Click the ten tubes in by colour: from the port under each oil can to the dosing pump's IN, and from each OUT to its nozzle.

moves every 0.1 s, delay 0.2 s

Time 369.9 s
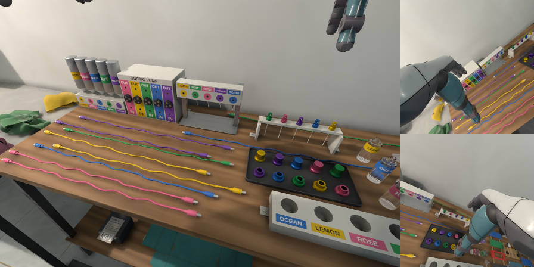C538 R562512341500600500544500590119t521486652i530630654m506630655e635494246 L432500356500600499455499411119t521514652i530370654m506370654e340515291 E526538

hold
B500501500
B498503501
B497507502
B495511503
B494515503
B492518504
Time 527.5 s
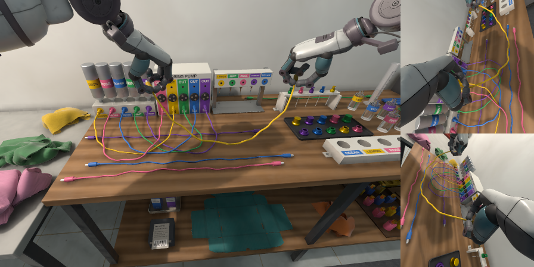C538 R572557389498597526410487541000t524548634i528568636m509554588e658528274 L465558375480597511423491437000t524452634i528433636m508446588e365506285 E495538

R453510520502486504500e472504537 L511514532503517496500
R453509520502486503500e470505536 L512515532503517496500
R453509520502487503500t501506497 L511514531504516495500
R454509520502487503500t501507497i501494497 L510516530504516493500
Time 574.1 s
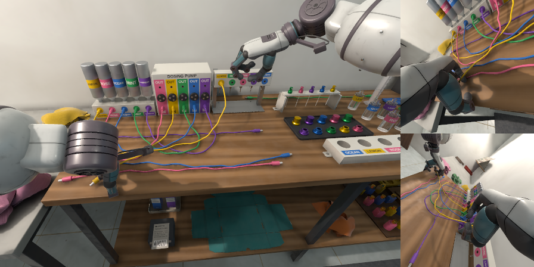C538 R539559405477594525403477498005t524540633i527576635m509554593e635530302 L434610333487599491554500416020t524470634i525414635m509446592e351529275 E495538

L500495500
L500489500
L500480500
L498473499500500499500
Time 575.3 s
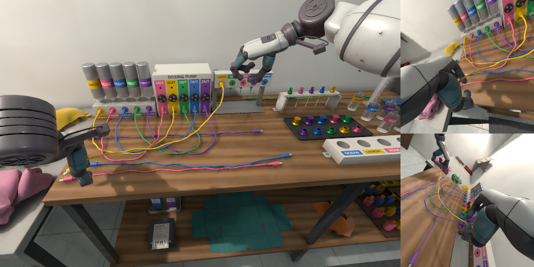C538 R539560405477594525403477498005t524540633i527576635m509554593e636530302 L426594330500600500554500416008t524461634i526420636m509446592e339527252 E495538

Lt500498500
L499500499t500496500
Lt500496498i501506498m500500499
Lt501490495i502512495m500500496
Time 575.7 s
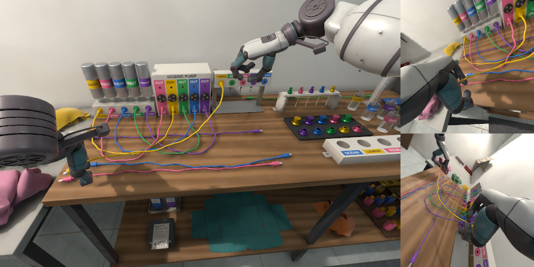C538 R539560405477594525403477498005t524540633i527576635m509554593e635530302 L426595330500600499554499416006t524462634i526423636m509446592e339527252 E495538

Lt501486493i503515492
Lt499502501i499494501m500500502
Li498488505m500500503
Lt499508504i497485506
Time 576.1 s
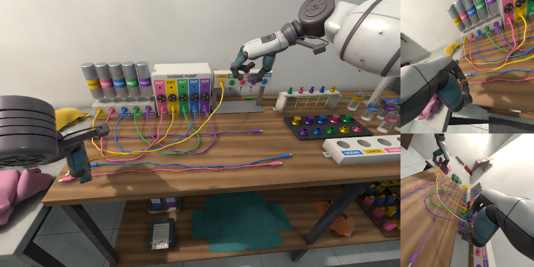C538 R539560405477594525403477498005t524540633i527576635m509554593e635530302 L425595330500600499554499416000t525452629i528434631m509446589e339527252 E495538

Li498491503m500500501
hold
Li500499500
Li500501500
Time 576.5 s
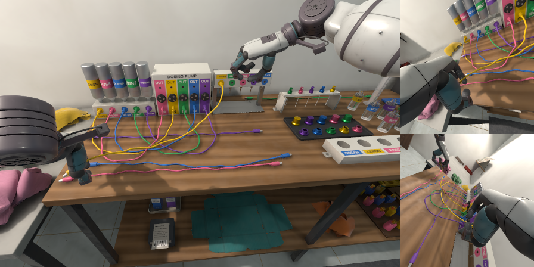C538 R539560405477594525403477498005t524540633i527576635m509554593e635530302 L425595330500600499554499416007t524460633i525418637m509446592e339527252 E495538

Li500503499
Li500503499
Li500504499
Li500503499
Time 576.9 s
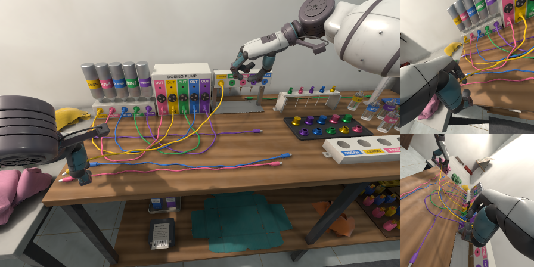C538 R539560405477594525403477498005t524540633i527576635m509554593e635530302 L425595330500600499554499416006t524460633i526420636m509446593e339527252 E495538

Li500503499
Li500502499
Li500502499
hold
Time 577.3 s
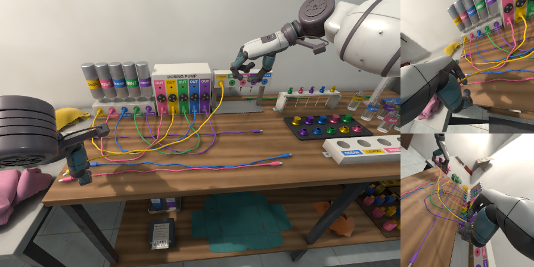C538 R539560405477594525403477498005t524540633i527576635m509554593e635530302 L425595330500600499554499416004t524460633i526423636m509446593e339527252 E495538

hold
hold
hold
L501501500
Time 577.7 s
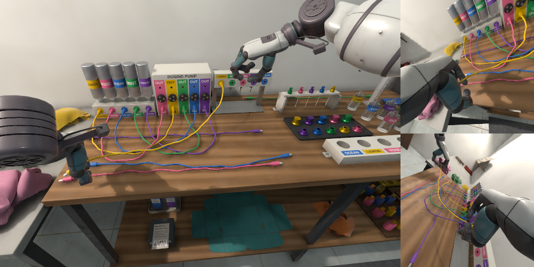C538 R539560405477594525403477498005t524540633i527576635m509554593e635530302 L425595330500600499554499416004t524460633i526424635m509446593e339527252 E495538

L505504498499500502500
L509508497498500504500
L516513495496500506500
L520517494495499507500
L519518494495500507500e522499538
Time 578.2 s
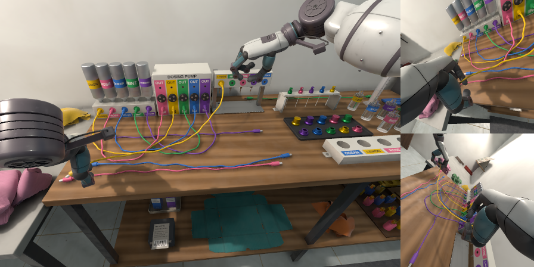C538 R539560405477594525403477498005t524540633i527576635m509554593e635530302 L428597329496600497554500416004t524460633i526424635m509446593e342527259 E495538

L515517495496500505500e519499530
L510514496498500503500i500499500
L505510498499500501500t501502500i500498500
L502505499t500505500i499494500
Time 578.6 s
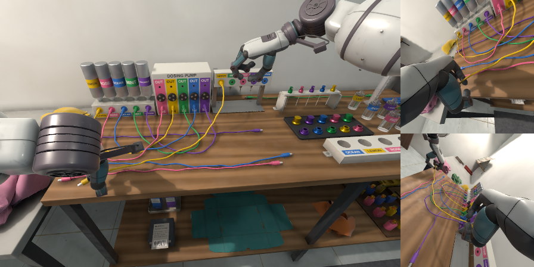C538 R539559404477594525403477498005t524540633i527576635m509554593e635529302 L435603326488599491554499416004t524460633i526424635m509446593e349526271 E495538

Lt500509500i499491500
L500500500t500511500i499490500
Lt500511500i499489500
Lt499511505i498489505
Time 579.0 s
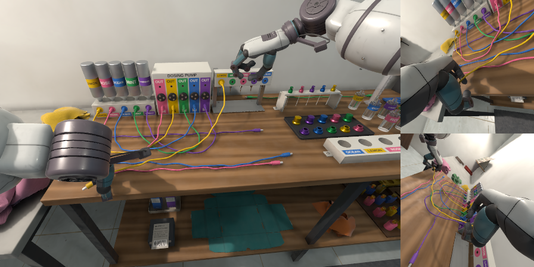C538 R539559404477594525403477498005t524540633i527576635m509554593e635529302 L436605325487599491554499416014t524466633i526417635m509446593e350527273 E495538

Lt497511511i497489510
Lt496509512i497491511
Lt498506508
Lt498501502i499499503
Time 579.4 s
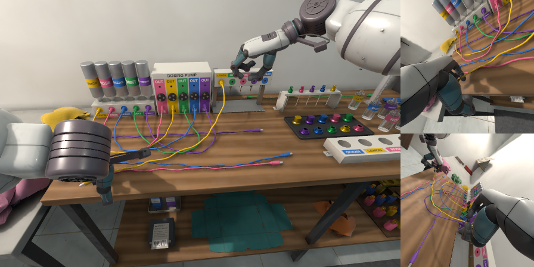C538 R539559404477594525403477498005t524540633i527576635m509554593e635529302 L436605325487599491554499416032t523478638i523404641m509446593e350527273 E495538

Lt499500501
Lt500500501
Lt502501501
hold
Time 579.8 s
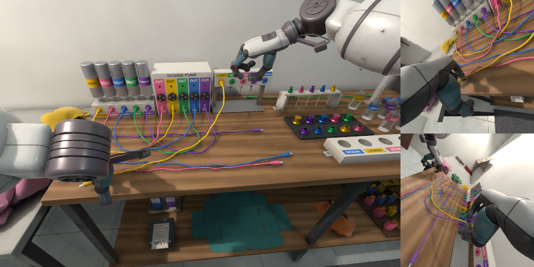C538 R539559404477594525403477498005t524540633i527576635m509554593e635529302 L436605325487599491554499416040t520483646i522400648m509446593e350527272 E495538

L500499500
L500493500
L499485500
L493479503502500497500
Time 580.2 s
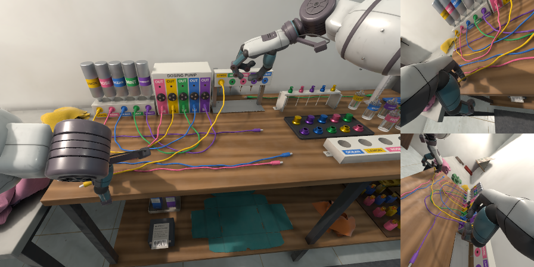C538 R539559404477594525403477498005t524540633i527576635m509554593e635529302 L436604325487599491554499416040t522484647i522400648m509446593e350526272 E495538

L487477506505500493500t501499497i501502497
L482480507506500491500t502495491i502505491e479498461
L482485506506500492500t502492487i503508488
L489492504504500495500t501491490i501504492
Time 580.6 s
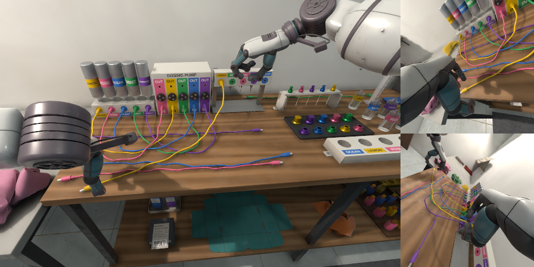C538 R539559405477594525403477498005t524540633i527576635m509554593e635530302 L431596328495600496554499416037t523482644i523403644m509446593e343526262 E495538

Lt501496495i501504496
Lt500498499i500504499
L501500501t500498499i501505499
Lt500494500i501507500
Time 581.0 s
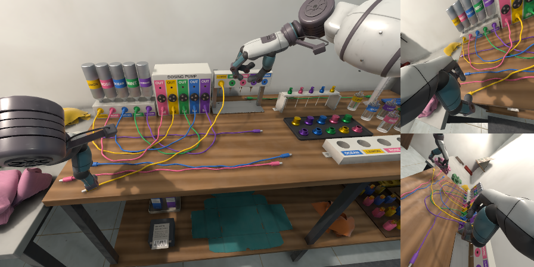C538 R539560405477594525403477498005t524540633i527576635m509554593e635530302 L429594329500600499554500416026t524474634i525409636m509446593e340527256 E495538

Lt500491500i501509500
Lt500490500i501511500
Lt500492500i500505500
L500500500t500494500i500504500
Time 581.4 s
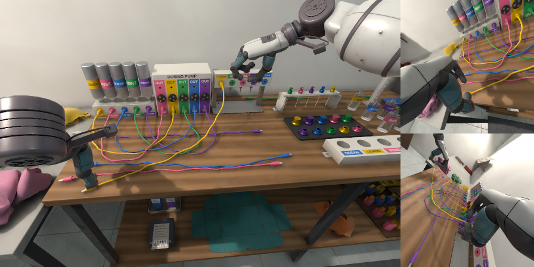C538 R539560405477594525403477498005t524540633i527576635m509554593e635530302 L429594330500600499554500416013t524466634i526419636m509446593e341527256 E495538

Lt501504499i501503499
Lt501496496i502512495m500500497
Lt500503500i500501500m500500501
Lt499498500m500500501
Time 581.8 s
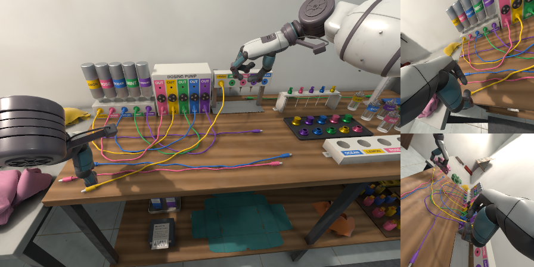C538 R539560405477594525403477498005t524540633i527576635m509554593e635530302 L429594329500600499554500416007t525463633i527426634m509446592e341527256 E495538

Lt499502501i499496502
Lt501491496i502508496m500500498
Lt500498500i500499500m500499500
Lt500499501
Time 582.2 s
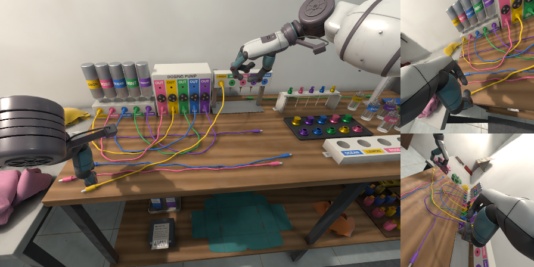C538 R539560405477594525403477498005t524540633i527576635m509554593e635530302 L429594329500600499554500416004t524461632i527427634m509446593e340527256 E495538

Lm500500501
L500502500
L499510503498502503500
L498520505496505507500
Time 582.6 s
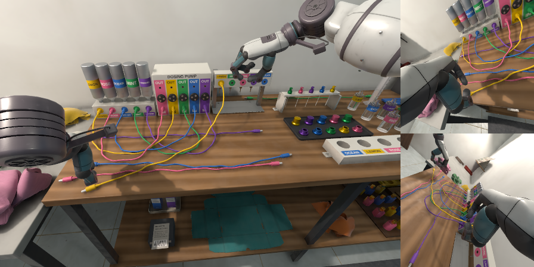C538 R539560405477594525403477498005t524540633i527576635m509554593e635530302 L429595329500600499554500416004t524460633i527424635m509446593e340527256 E495538

L498528507495506509500
L498531507496506509500e511506520
L499527504498504506500e507504514
L500520501
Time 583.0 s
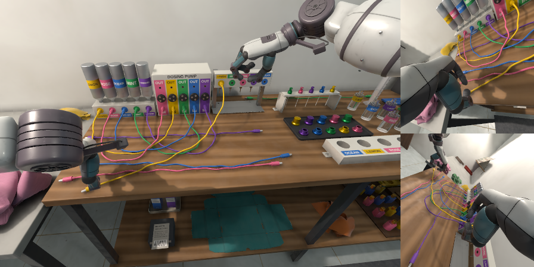C538 R539560405477594525403477498005t524540633i527576635m509554593e635530302 L427605332488599493547500412004t524460633i527424635m509446593e344529263 E495538

L500513500
L500508500500500500500
hold
L500502499
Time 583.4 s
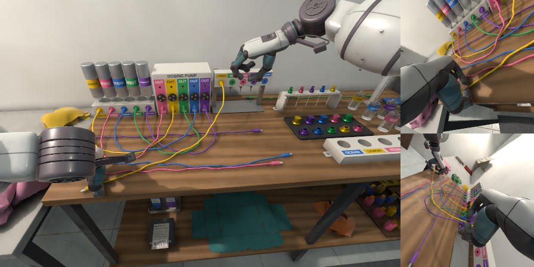C538 R539559405477594525403477498005t524540633i527576635m509554593e635530302 L427611332486599493546501411004t524460633i527424635m509446593e345530265 E495538

Lt500497500i500500501
Lt500494500i500504501
hold
Lt500496500
Lt500497500i500504501
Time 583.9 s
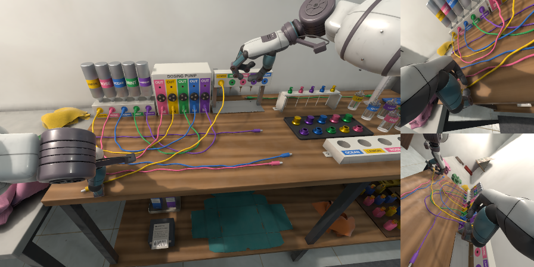C538 R539559405477594525403477498005t524540633i527576635m509554593e635530302 L427611332486599494546501411001t524457633i527425634m509446593e345530265 E495538

Li500504501
Lt500497500i500504501
Lt500496500i500504501
Li501504501
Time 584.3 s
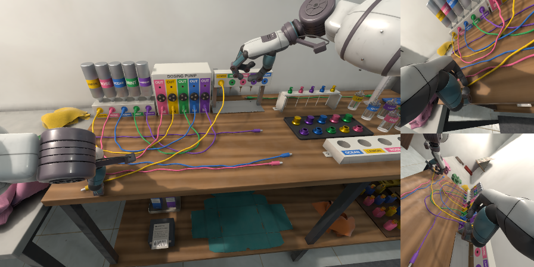C538 R539559405477594525403477498005t524540633i527576635m509554593e635530302 L427611332486599494546501411000t524453633i527430635m509446593e345530265 E495538

Lt500495499i501505500
Lt501495497i501505498
Lt502484491i502514492m500500497
Lt504476484i505522485m500501496
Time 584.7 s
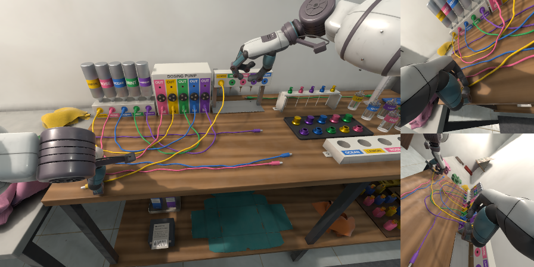C538 R539559405477594525403477498005t524540633i527576635m509554593e635530302 L427610332486599494546501411000t524452634i528432636m509446593e345530265 E495538

Lt504474483i504523484
Lm500500496
L500498500m500500496
R500499499 L500493500m500500496
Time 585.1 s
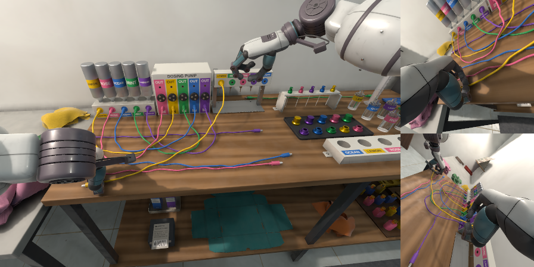C538 R539559405477594525403477498005t524540633i527576635m509554593e635530302 L427611332486599494546501411000t524449633i528435634m509447589e345531265 E495538

L500482500t504477485i504521486m500500496
R500499499 L500472500t503481488i503517489m500500496e499487496
L503467505500503500500t503484491i503514492m500500496e500483497
R499500500500500501500 L507467510499508500500t502488493i502511494m500500496
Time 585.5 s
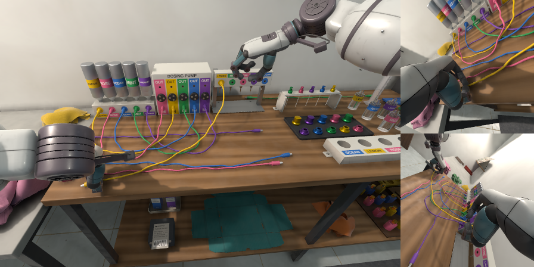C538 R539559404477594525403477498005t524540633i527576635m509554593e636529302 L427606332486599493546501411000t524449633i528434634m509446584e344528264 E495538

R499501501 L511470517499513500500t501490495i501508496m500499497
R500503502 L513474523499516500500t501493496i501506497m500498500
R500502503 L515476526499518499500t501495497i501504498m500499503
R500502502 L516476526499518499500t501497498i501503499m500500506e504487504
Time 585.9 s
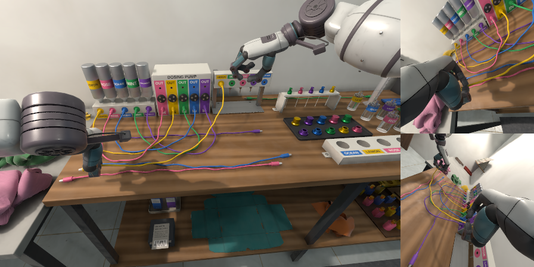C538 R538560405477594525403476498005t524540633i527576635m509554593e635530302 L431593338485599494533500406000t524449633i528434635m509446579e345523264 E495538

R500502501 L516476526499518499500m500501506
R500501501 L516476526500519499500i500503499m500501505
R500501502 L516476526500519499500m500500504
R499502502 L515476525499519499500
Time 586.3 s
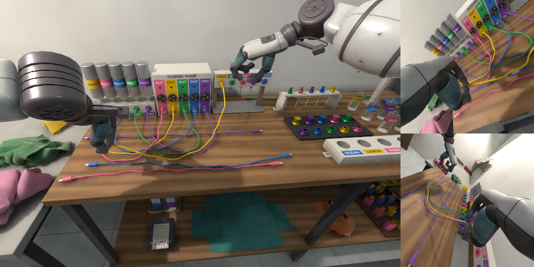C538 R538560405477594525403476498005t524540633i527576635m509554593e635530302 L438583349484599496507498400000t524450634i528433635m509446585e347518267 E495538

R499502502 L516476526499518499500
R500502502 L516477526499518498500e508490509
R500501502 L516478526500519498500
R500501502 L515479525500518499500
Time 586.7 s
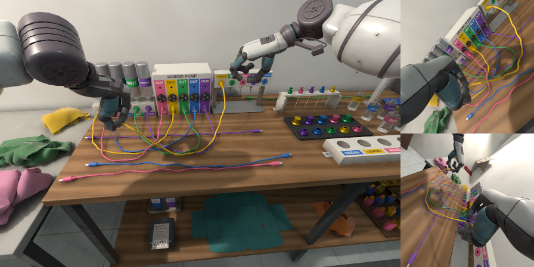C538 R538561406477594525403476498005t524540633i527576635m509554593e635531303 L445573360484599499480496402000t523451634i528433636m509446588e351514271 E495538

L515485524501518499500
R500502501 L515492523502518499500
R500503502 L515499522503518499500
R500502502 L515502522503518499500e509505513
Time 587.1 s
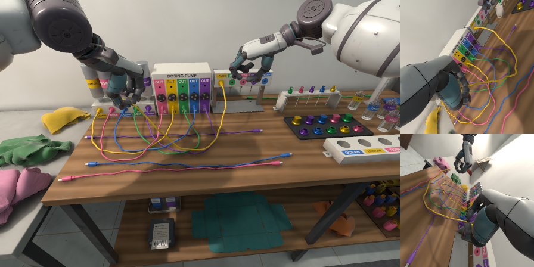C538 R538561407477594525403476498005t524540633i527576635m509554593e634531303 L451565370486599503454497411000t523451634i528433636m509446588e355513277 E495538

R500501502 L515504521503518499500m500500501e510506514
R500501502 L516504521503518499500e510509515
Re499497501 L516504521503519499500e511510516
R499501501 L516503521503519499500e512510516
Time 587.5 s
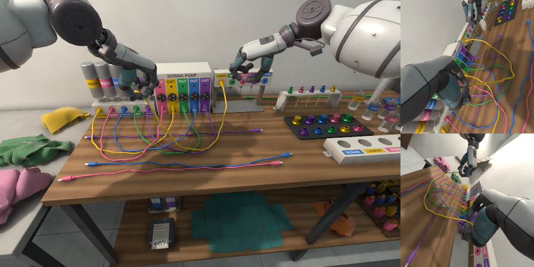C538 R538562408477594525403476498005t524540633i527576635m509554593e633531304 L458565380489599511432500427000t523451634i527433636m509446589e360516283 E495538

R500504502 L515505521503518500500e513511516
L515502522504518499500
R500502502 L515504521503518499500
L515505521503518499500
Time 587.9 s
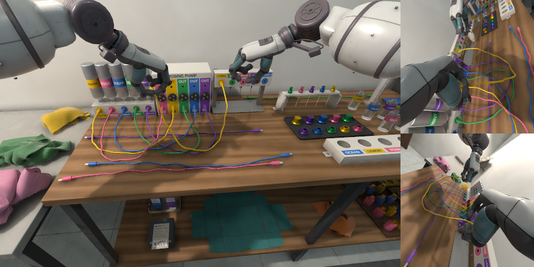C538 R538563408477594525403476498005t524540633i527576635m509554593e633531304 L465567390493598518415503448000t523451634i527433636m509446589e366521290 E495538

R500501502 L514504522503518499500
R501501502 L512506522504516497500
R500501502 L507509520504513493500
R499501501 L502513518504509490500e505526506
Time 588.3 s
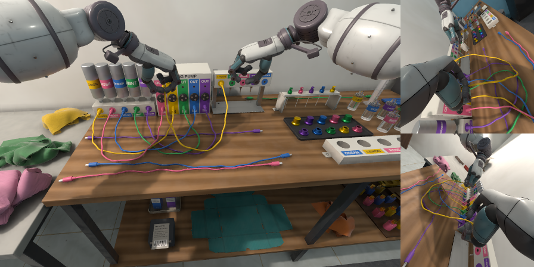C538 R538564409477594525403476498005t524540633i527576635m509554593e633531304 L472569399501597522404507473000t523451634i527433636m509446589e374529299 E495538

R499501501 L498512515503505490500
L497509510502502492500
L499504505501501495500
hold
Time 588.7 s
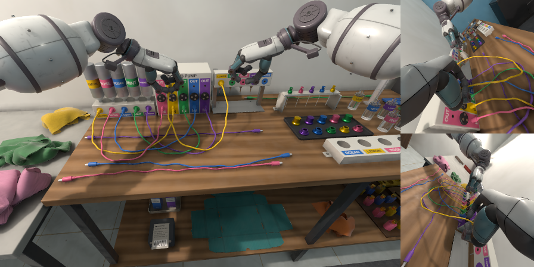C538 R538564410477594525403476498005t524540633i527576635m509554593e632531305 L474573406516595526403521485000t523451634i527433636m509446589e375538300 E495538

L501500500501500500500
hold
hold
hold
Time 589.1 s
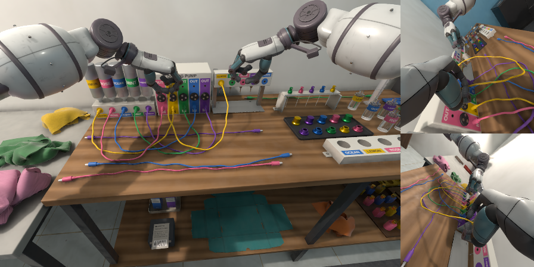C538 R538564410477594525403476498005t524540633i527576635m509554593e632531305 L473574407519594527404524485000t523451634i527433636m509446589e375539300 E495538

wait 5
L500502503498498503500
L500505506496496505500
L502506508495496506500
L501507508495496507500
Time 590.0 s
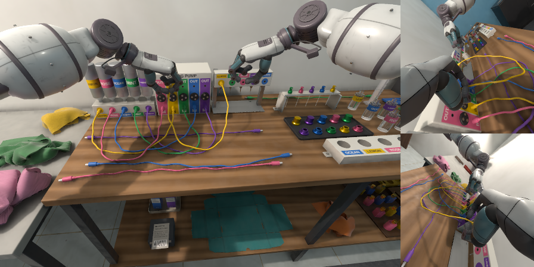C538 R538564410477594525403476498005t524540633i527576635m509554593e632531305 L473574408516595526404521483000t523451634i527433636m509446589e377537301 E495538

L501508510496496507500
L500508510496496505500
L499507509498498503500
L499503508
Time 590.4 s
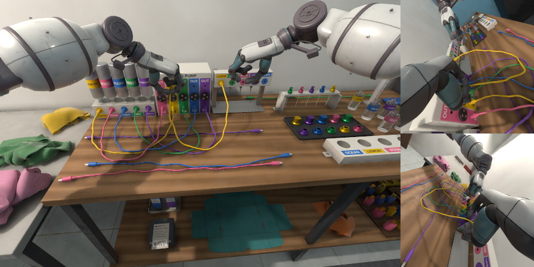C538 R538564410477594525403476498005t524540633i527576635m509554593e632531305 L473578411506598520403510476000t523451634i527433636m509446589e383534306 E495538

L499501506m500500499
L500499505
L500499505e505496504
L500500505m500500499
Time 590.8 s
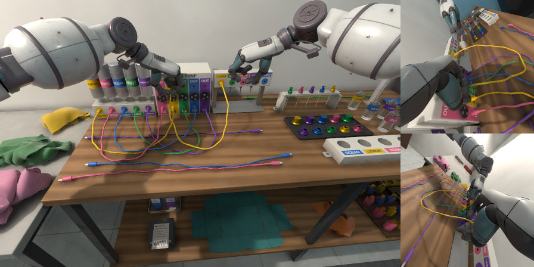C538 R538564410477594525403476498005t524540633i527576635m509554593e632531305 L473579414504598519403508475000t523451634i527433636m509446589e385535307 E495538

L499500504
hold
L499500502
hold
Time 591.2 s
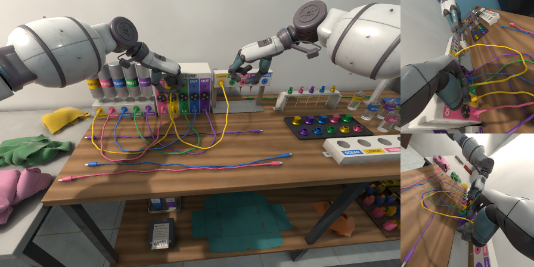C538 R538564410477594525403476498005t524540633i527576635m509554593e632531305 L473579416504598519403509475000t523451634i527433636m509446588e386534308 E495538

hold
L499500503m500500501
L499500504
L499501505
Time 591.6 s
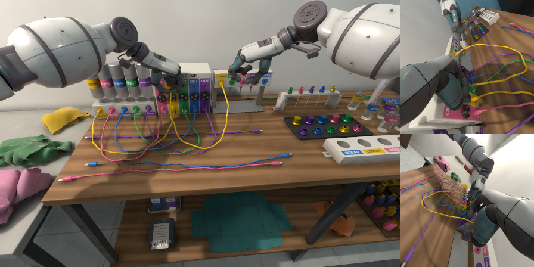C538 R538564410477594525403476498005t524540633i527576635m509554593e632531305 L473579416504598519403509475000t524451634i528433636m509446588e386534308 E495538

L498501505
hold
hold
hold
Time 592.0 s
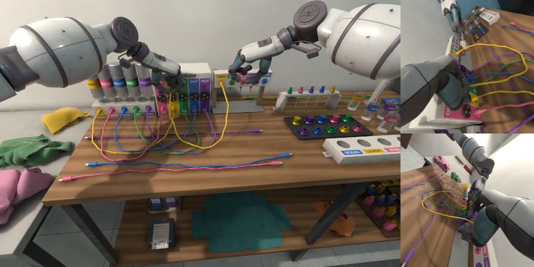C538 R538564410477594525403476498005t524540633i527576635m509554593e632531305 L472579417504598519403509475000t524451634i528433635m509446588e387534309 E495538

L500500504499501503500
L500500506498502506500
L501499508498503507500
L499500509498503506500
